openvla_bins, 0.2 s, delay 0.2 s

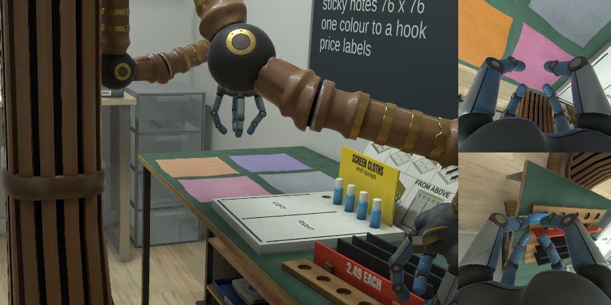R 327 244 1064, -25 84 47, 14 -45 88, 38, tips 0 -29 179, 29 0 179, 0 28 178, -28 0 178. L 25 -73 1958, -4 97 23, 99 2 10, 60, tips 0 40 179, 40 0 179, 0 -40 179, -40 0 179. Base. Camera 548, 4 -97 -23

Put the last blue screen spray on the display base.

127 130 129 128 128 128 50 128 128 128 128 128 128 128 128 128 128 128 128 128 128 128 128 128 128 79 128 128 128 128 128 128 128 128 128 128 128 128 128 128 128
